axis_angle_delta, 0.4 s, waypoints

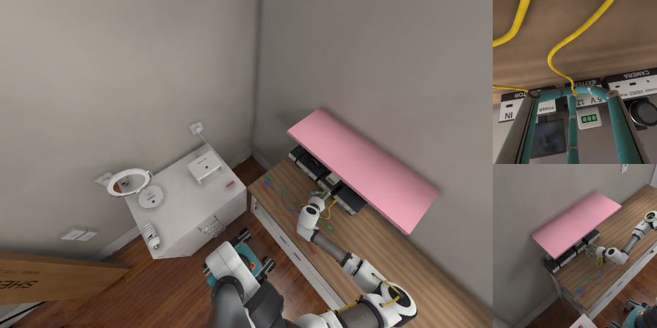R 675 -25 801, 82 4 -57, 34 76 55, 9, tips 0 -10 200, 10 2 200, -13 1 200. Base. Camera 126 43 1759, 30 36 -88, 76 -65 0

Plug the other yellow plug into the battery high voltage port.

position: 1.1 0.0 0.3; rotation: 0.73 -0.28 -0.62 4.3; gripper: 0.0; thumb: 0.0 0.9 -0.2; index: -0.8 -0.4 -0.3; middle: 0.0 0.0 0.0
base: 0.0 0.0 0.0
